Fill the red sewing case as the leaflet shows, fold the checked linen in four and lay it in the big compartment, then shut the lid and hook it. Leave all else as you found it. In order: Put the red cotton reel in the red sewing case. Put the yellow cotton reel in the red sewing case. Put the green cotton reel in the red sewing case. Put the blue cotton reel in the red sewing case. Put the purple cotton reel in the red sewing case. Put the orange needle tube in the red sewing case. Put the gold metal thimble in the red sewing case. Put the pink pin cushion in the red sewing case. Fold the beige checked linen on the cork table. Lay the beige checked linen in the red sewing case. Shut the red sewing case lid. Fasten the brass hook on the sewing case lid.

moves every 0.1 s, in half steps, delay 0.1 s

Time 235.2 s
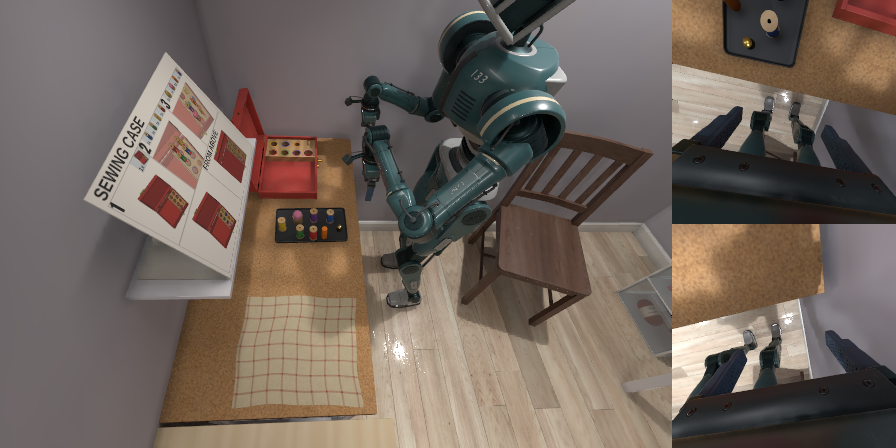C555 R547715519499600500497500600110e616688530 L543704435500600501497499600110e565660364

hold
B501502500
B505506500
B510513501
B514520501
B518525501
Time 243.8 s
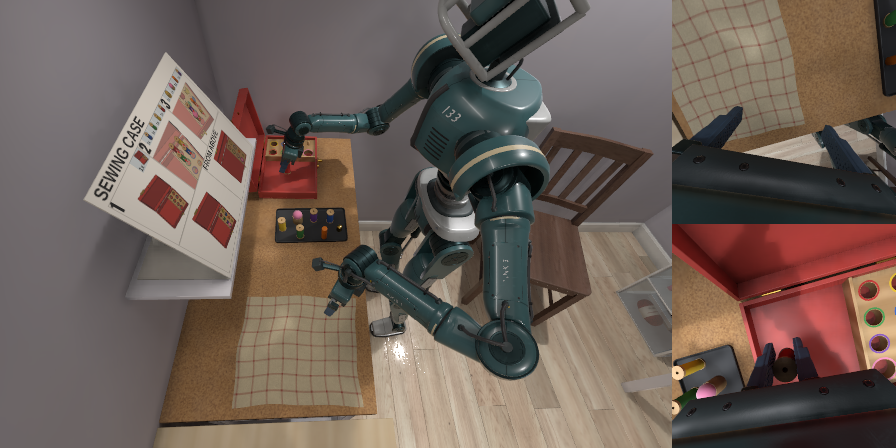C555 R464714466465594500500500600026e551678493 L517703334484598508545500589110e579629280

R457500595
R459502596500498500500
R459502596
R457500595501498501500
R459504588
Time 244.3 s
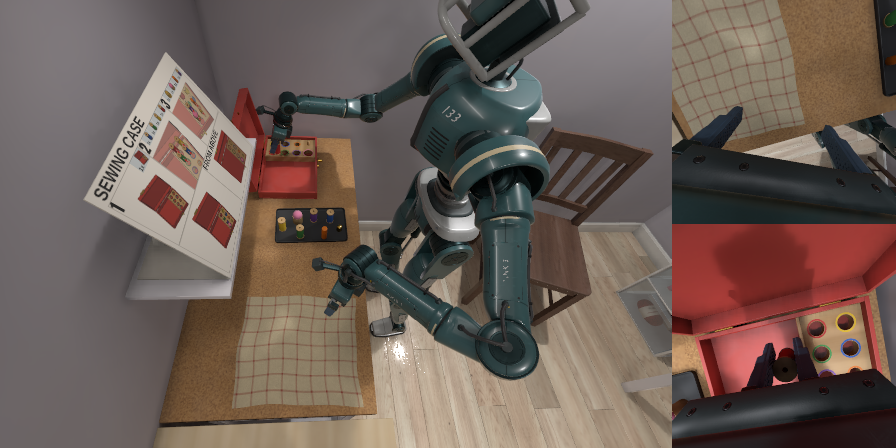C555 R452714493466594499498501600026e545670502 L517703334484598508545500589110e579629280

R471526566
R485546539
R492548515501498499500
R499538501
R501522499
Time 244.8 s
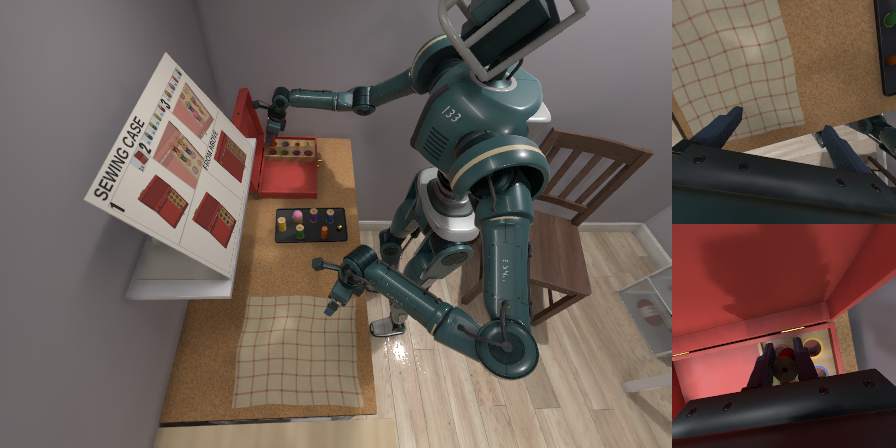C555 R445722508466594499497500600026e538665502 L517703334485598508545500589110e579629280

hold
R500502500
hold
hold
hold
R502500496
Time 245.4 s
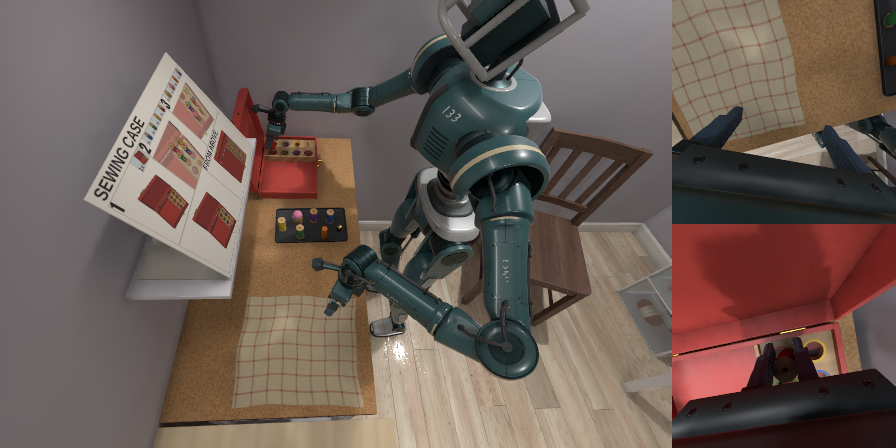C555 R445725508466594499497500600026e538665501 L517703334485598508545500589110e579629280

R500502492
R502504490
R502506490
R500508492
R500508492
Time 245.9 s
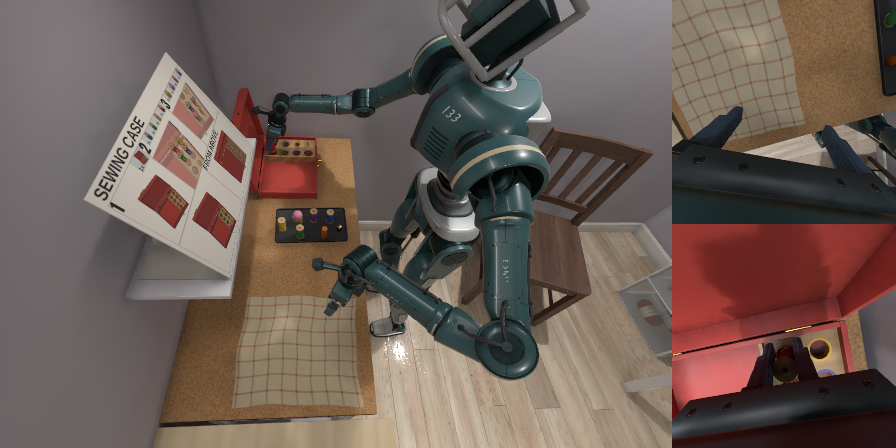C555 R445726505466594499497500600026e538666500 L517703334485598508545500589110e579629280

R500508494
R500508497
R500510500
R500510500
R500512500
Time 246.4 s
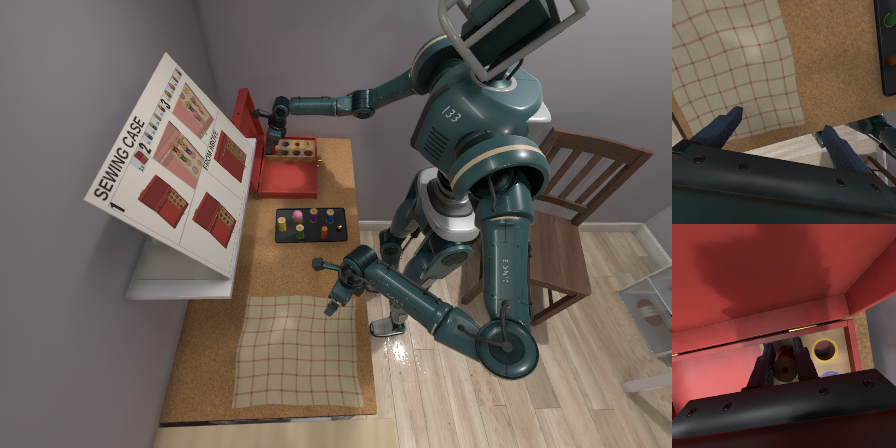C555 R445728505466594499497500600026e538666499 L517703334485598508545500589110e579629280

R500512500
R500508500
R500504500
R500502500
hold
hold
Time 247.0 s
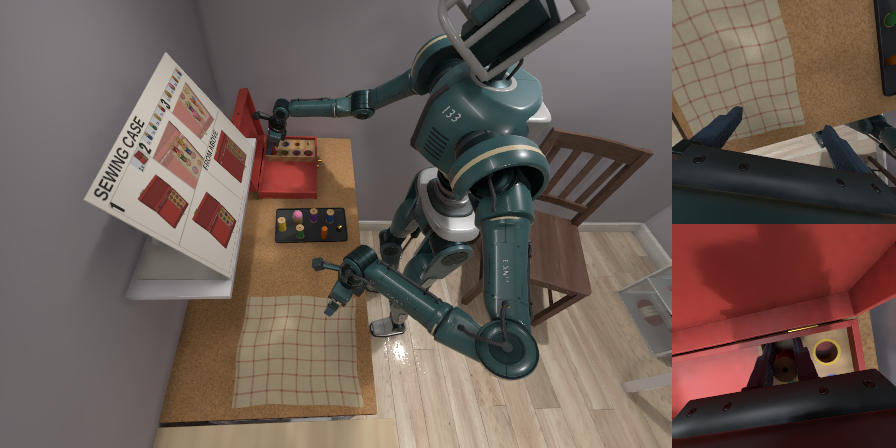C555 R445730505466594499497500600026e538666498 L517703334484598508545500589110e579629280

R500502500500500500510
R500502500500500500506
hold
hold
R500494500
R500480500
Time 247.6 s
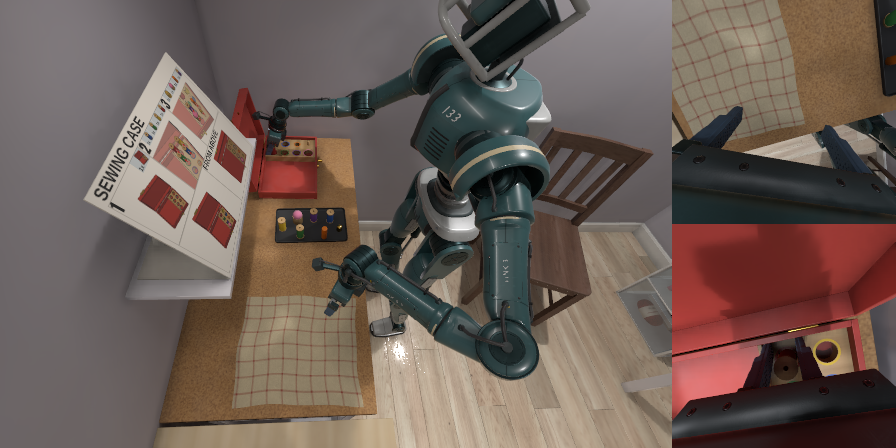C555 R445730505466594499497500600032e538666498 L517703334484598508545500589110e579629280

R500458497
R503432486500502500500
R508430465499504499500
R515460431499506496500
R523490405500506494511
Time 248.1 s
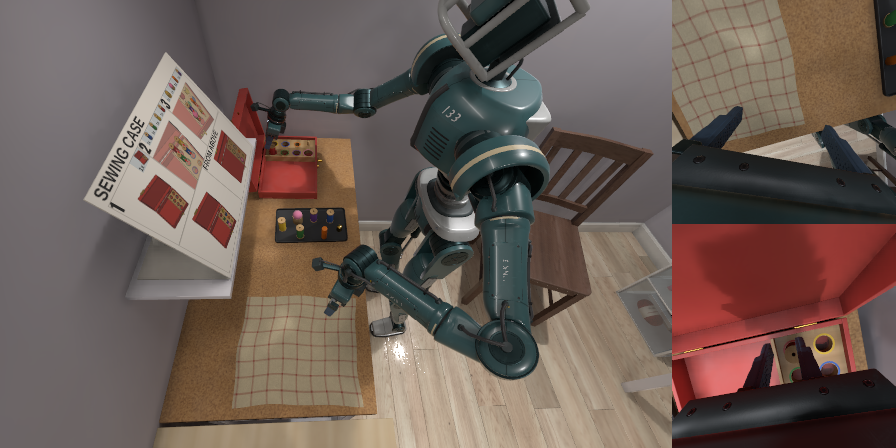C555 R446717501466594499498500600032e540667501 L517703334485598508545500589110e579629280

R525500395500508494500 L499500499
R525502395499508496500
R525500395499508496500
R525500395499508493500
R523502396499506493500
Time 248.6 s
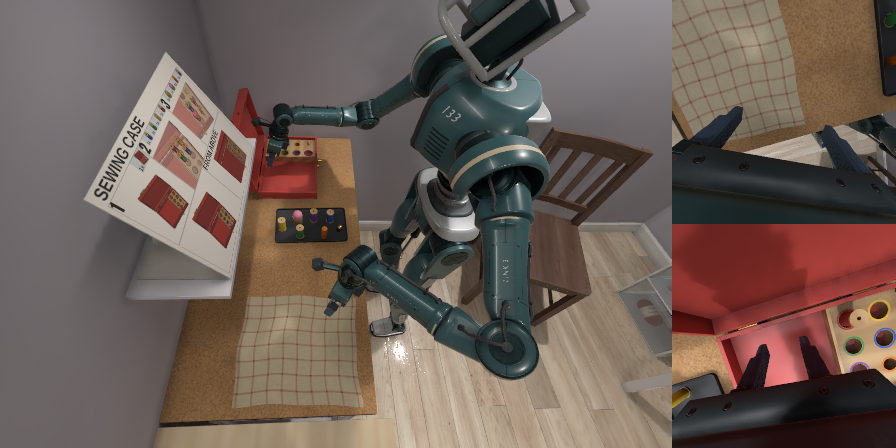C555 R453716473470596501505500600043e542673491 L517703334485598508545500589110e579629280

R523500396500506494500
R524500397500508494500
R523500396499508496500
R525500395499508496500
R526500396500508494500
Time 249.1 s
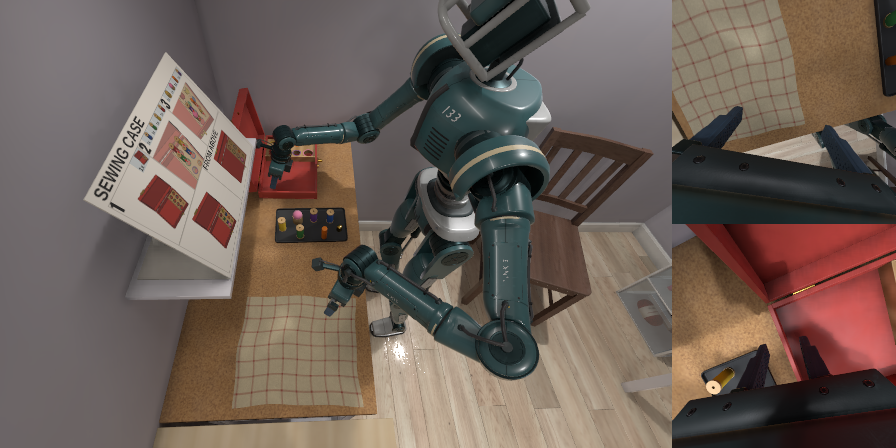C555 R460717445476597503512500599043e540675475 L517703334485598508545500589110e579629280

R525500395499508493500e489490439
R523500396497506494500
R523500405499506496500
R520504419499506496500
R513516449500504497500
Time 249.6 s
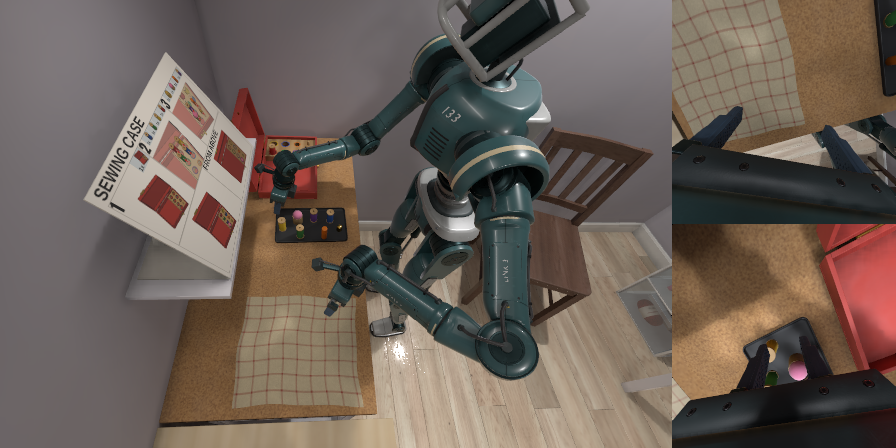C555 R466717417481598503519500598043e538673457 L517703334485598508545500589110e579629280

R506522478
R502514493
R500504497
hold
hold
R498508504
